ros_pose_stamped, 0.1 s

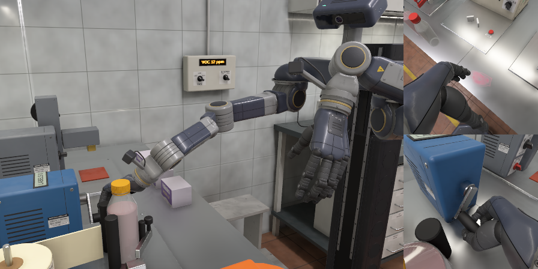R 790 -68 49, 44 27 -85, 51 -86 -1, 1, tips 20 38 122, 16 60 124, 6 47 61, -10 43 56, -22 42 51. L 459 260 246, 17 -46 -87, -45 -82 35, 96, tips 15 12 123, 21 -106 124, 4 -106 125, -13 -107 122, -28 -104 102. Camera 899 719 492, -42 -87 -27, -90 44 0
right_pose: {position: {x: 0.7905, y: -0.0677, z: 0.0491}, orientation: {x: -0.929, y: -0.254, z: -0.259, w: 0.075}}
right_gripper: {position: 0.0006}
right_thumb: {thumb_x: 0.0196, thumb_y: 0.0375, thumb_z: 0.1219}
right_index: {index_x: 0.0158, index_y: 0.0596, index_z: 0.1238}
right_middle: {middle_x: 0.0064, middle_y: 0.0465, middle_z: 0.0612}
right_ring: {ring_x: -0.0101, ring_y: 0.0433, ring_z: 0.0558}
right_little: {little_x: -0.0220, little_y: 0.0417, little_z: 0.0510}
left_pose: {position: {x: 0.4591, y: 0.2602, z: 0.2458}, orientation: {x: 0.944, y: -0.208, z: 0.138, w: 0.216}}
left_gripper: {position: 0.0960}
left_thumb: {thumb_x: 0.0150, thumb_y: 0.0120, thumb_z: 0.1231}
left_index: {index_x: 0.0211, index_y: -0.1057, index_z: 0.1242}
left_middle: {middle_x: 0.0040, middle_y: -0.1062, middle_z: 0.1253}
left_ring: {ring_x: -0.0126, ring_y: -0.1069, ring_z: 0.1216}
left_little: {little_x: -0.0282, little_y: -0.1044, little_z: 0.1022}

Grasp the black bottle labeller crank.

right_pose: {position: {x: 0.7899, y: -0.0445, z: 0.0792}, orientation: {x: -0.928, y: -0.255, z: -0.265, w: 0.067}}
right_gripper: {position: 0.0000}
right_thumb: {thumb_x: 0.0169, thumb_y: 0.0446, thumb_z: 0.1196}
right_index: {index_x: 0.0183, index_y: 0.0474, index_z: 0.1190}
right_middle: {middle_x: 0.0064, middle_y: 0.0453, middle_z: 0.0624}
right_ring: {ring_x: -0.0102, ring_y: 0.0434, ring_z: 0.0556}
right_little: {little_x: -0.0216, little_y: 0.0417, little_z: 0.0510}
left_pose: {position: {x: 0.4576, y: 0.2610, z: 0.2459}, orientation: {x: 0.944, y: -0.209, z: 0.140, w: 0.216}}
